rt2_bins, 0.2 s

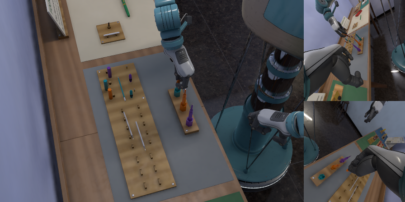R 400 -212 191, -2 -16 -99, 36 92 -15, 0, tips 17 40 123, 21 44 123, 4 57 126. L 421 99 206, 0 0 -100, 0 100 0, 29, tips 16 -17 107, 16 -77 108, 6 -44 75. Base. Camera 1018 160 1097, -45 -35 -82, -62 79 0

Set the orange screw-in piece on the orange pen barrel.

0 117 140 125 130 129 135 254 128 126 128 128 128 128 128 128 128 128 128 128 128 128 128 178 128 128 128 128 128 128 128 128 128 128 128 128
